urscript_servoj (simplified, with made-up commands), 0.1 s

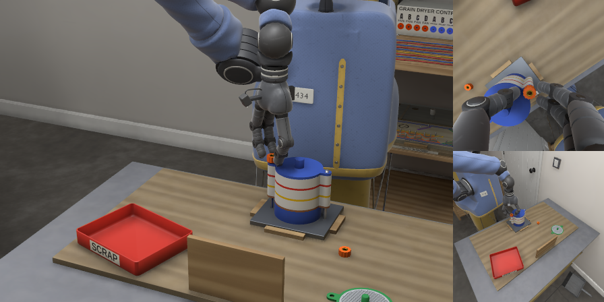R joints 144 29 -117 129 -62 36 -28, 546 -84 172, 1 0 -100, -82 -57 0, 31, tips 0 -27 177, 15 26 178, -15 26 178. Torso joints 448. Base. Camera 2094 103 874, -90 -17 -41, -18 98 -1
servoj([2.5078, 0.5077, -2.0455, 2.2434, -1.0838, 0.6341, -0.4832])
rq_move(203)
set_thumb([0.000, -0.027, 0.177])
set_index([0.015, 0.026, 0.178])
set_middle([-0.015, 0.026, 0.178])
set_torso([0.448])
set_base([0.000, 0.000, 0.0000])

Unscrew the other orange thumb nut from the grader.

servoj([2.4847, 0.5181, -2.0173, 2.2420, -1.1156, 0.6299, -0.0799])
set_middle([-0.015, 0.027, 0.178])
set_base([0.000, 0.000, 0.0002])
